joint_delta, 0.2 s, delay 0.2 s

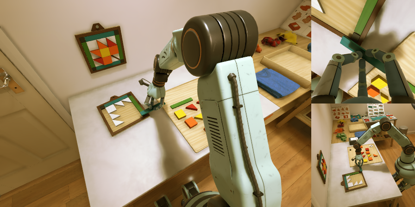R joints 8 29 97 19 50 63, 485 -13 69, -3 23 -97, 11 -97 -23, 13, tips 0 -11 145, 16 6 146, -15 6 146. Torso joints 221. Base. Camera 45 177 664, 58 -27 -77, -43 -90 0

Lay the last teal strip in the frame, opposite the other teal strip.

R369499506494463609487t500500500i493499497m507499497 B500500500
